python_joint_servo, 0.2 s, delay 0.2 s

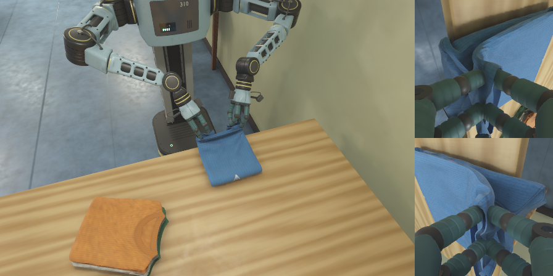R joints 96 31 -112 102 -126 42 85, 567 -20 875, 55 34 -76, -81 0 -58, 0, tips 19 -6 132, 19 9 131, -19 7 131, -19 -3 131. L joints 90 50 -107 109 -123 41 69, 564 116 876, 55 -34 -76, 81 0 59, 0, tips 19 10 128, 19 -6 126, -19 -5 127, -19 5 127. Torso joints 646. Base. Camera 1091 -178 1567, -57 19 -80, 30 95 1
right.servo_j([1.670, 0.542, -1.963, 1.782, -2.198, 0.734, 1.487])
right.gripper.move(0.000)
right.move_thumb(0.019, -0.006, 0.132)
right.move_index(0.019, 0.009, 0.131)
right.move_middle(-0.019, 0.007, 0.131)
right.move_ring(-0.019, -0.003, 0.131)
left.servo_j([1.579, 0.877, -1.861, 1.905, -2.149, 0.708, 1.202])
left.gripper.move(0.000)
left.move_thumb(0.019, 0.010, 0.128)
left.move_index(0.019, -0.006, 0.126)
left.move_middle(-0.019, -0.005, 0.127)
left.move_ring(-0.019, 0.005, 0.127)
torso.move(0.646)
base.move(0.000, 0.000, 0.000)

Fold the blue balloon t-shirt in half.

right.servo_j([1.575, 0.545, -1.978, 1.849, -2.492, 0.796, 1.679])
right.gripper.move(0.001)
right.move_thumb(0.018, 0.024, 0.112)
right.move_index(0.019, -0.030, 0.101)
right.move_middle(-0.019, -0.031, 0.102)
right.move_ring(-0.019, 0.033, 0.100)
left.servo_j([1.464, 0.904, -1.860, 1.977, -2.457, 0.712, 1.391])
left.move_thumb(0.019, -0.011, 0.116)
left.move_index(0.019, 0.020, 0.108)
left.move_middle(-0.019, 0.023, 0.107)
left.move_ring(-0.019, -0.023, 0.107)
torso.move(0.648)
